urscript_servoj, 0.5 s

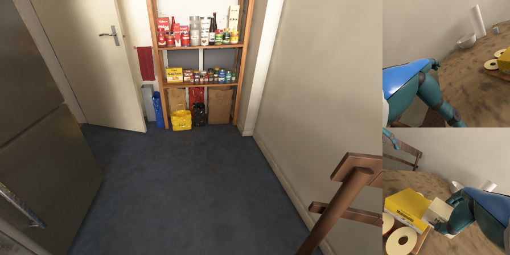R joints 19 54 -28 129 37 -59 45, 513 -132 865, 15 29 -95, 93 27 23, 45, tips 15 15 124, 21 75 125, 4 75 125. L joints 4 53 -14 134 27 -65 50, 503 219 864, 26 -21 -94, -97 -1 -26, 96, tips 16 36 106, 21 -130 107, 4 -130 109. Torso joints 546. Base. Camera 345 522 1103, 1 83 -56, 100 -3 -3
servoj([0.3283, 0.9435, -0.4845, 2.2529, 0.6483, -1.0218, 0.7828]) # right
rq_move(136) # right
set_thumb([0.015, 0.015, 0.124]) # right
set_index([0.021, 0.075, 0.125]) # right
set_middle([0.004, 0.075, 0.125]) # right
servoj([0.0643, 0.9188, -0.2383, 2.3467, 0.4656, -1.1271, 0.8762]) # left
rq_move(0) # left
set_thumb([0.016, 0.036, 0.106]) # left
set_index([0.021, -0.130, 0.107]) # left
set_middle([0.004, -0.130, 0.109]) # left
set_torso([0.546])
set_base([0.000, 0.000, 0.0000])

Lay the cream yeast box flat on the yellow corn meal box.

servoj([0.4839, 0.6802, -0.6540, 2.2100, 0.4280, -1.2121, 0.8869]) # right
rq_move(177) # right
set_thumb([0.017, 0.042, 0.118]) # right
set_index([0.021, 0.059, 0.122]) # right
set_middle([0.004, 0.066, 0.123]) # right
servoj([0.0647, 0.9170, -0.2395, 2.3489, 0.4614, -1.1307, 0.8788]) # left
set_index([0.021, -0.130, 0.106]) # left
set_base([0.000, 0.000, -0.0001])
